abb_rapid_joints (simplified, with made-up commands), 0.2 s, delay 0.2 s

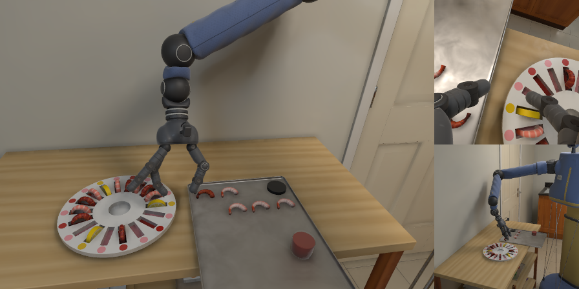R joints 80 39 -108 92 -55 24 95, 686 -125 90, -32 45 -83, 69 72 13, 95, tips 0 -35 175, 15 124 157, -15 41 178. Torso joints 947. Base. Camera 343 381 567, 37 -79 -49, -89 -45 3
MoveAbsJ [80.4,39.2,-108.5,92.1,-55.5,23.6,95.4], v10, fine, tool0;
g_MoveTo 95.4;
Set_thumb [0.0,-35.3,175.0];
Set_index [15.2,124.5,157.2];
Set_middle [-15.2,40.7,178.2];
Set_torso [947.2];
Set_base [0.0,0.0,0.0];

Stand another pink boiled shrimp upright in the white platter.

MoveAbsJ [73.8,46.1,-109.4,88.9,-53.8,45.2,84.5], v300, fine, tool0;
Set_thumb [0.0,-35.2,175.9];
Set_index [15.2,126.8,155.6];
Set_middle [-15.2,40.9,178.1];
Set_base [0.0,-0.1,0.0];
